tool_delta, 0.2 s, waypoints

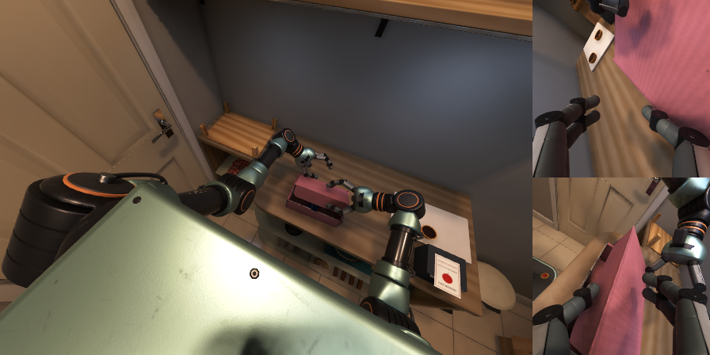R 246 610 302, -69 59 42, 9 -51 85, 58, tips 0 -39 145, 12 37 147, -12 37 147. L 246 652 444, 76 60 -23, -65 70 -31, 57, tips 0 37 145, 12 -37 147, -12 -37 146. Base. Camera 765, 0 85 53, 100 0 0

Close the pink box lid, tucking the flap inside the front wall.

R494501504507503510497t500503500i500500500m500500500 L501501500500501499503t500503500i500500500m500500500 B500500500
